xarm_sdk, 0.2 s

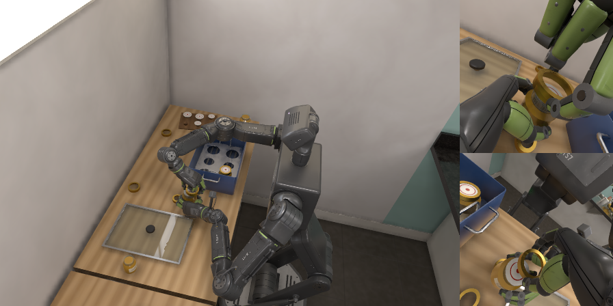R 439 26 170, 0 -1 -100, -100 -2 0, 51, tips 15 12 124, 24 78 125, 6 78 125, -10 42 56, -22 42 51. L 456 12 85, 32 -84 -44, -93 -36 1, 60, tips 16 -10 124, 24 -84 126, 6 -85 125, -10 -43 56, -22 -41 51. Base. Camera 166 1019 1348, 9 -73 -68, -97 -21 9
right.set_servo_cartesian([438.7, 26.3, 169.5, -179.9, -0.5, -89.1])
right.set_gripper_position(453)
right.move_thumb(15.5, 12.3, 124.4)
right.move_index(23.7, 78.4, 125.2)
right.move_middle(6.4, 78.4, 125.3)
right.move_ring(-10.1, 42.3, 56.2)
right.move_little(-21.8, 41.7, 51.2)
left.set_servo_cartesian([455.9, 11.8, 84.8, 179.2, -64.0, -68.2])
left.set_gripper_position(532)
left.move_thumb(15.9, -9.5, 124.4)
left.move_index(23.7, -84.1, 125.5)
left.move_middle(6.3, -85.2, 125.3)
left.move_ring(-10.0, -42.8, 55.7)
left.move_little(-21.7, -41.5, 51.3)
base.move(0.0, 0.0, 0.0)

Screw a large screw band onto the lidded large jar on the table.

right.set_servo_cartesian([440.3, 25.1, 169.5, -179.9, -0.5, -89.1])
right.set_gripper_position(324)
right.move_thumb(17.4, 43.3, 117.5)
right.move_index(21.9, 62.9, 122.3)
right.move_middle(6.2, 60.9, 120.3)
right.move_ring(-10.5, 41.9, 56.7)
right.move_little(-21.2, 40.8, 51.9)
left.set_servo_cartesian([455.6, 12.0, 85.7, 179.2, -64.0, -68.3])
left.set_gripper_position(400)
left.move_thumb(19.5, -41.5, 118.3)
left.move_index(22.6, -68.2, 124.2)
left.move_middle(6.1, -68.1, 122.1)
left.move_ring(-10.1, -43.1, 55.3)
left.move_little(-21.0, -40.6, 52.0)
base.move(-0.1, 0.1, 0.0)
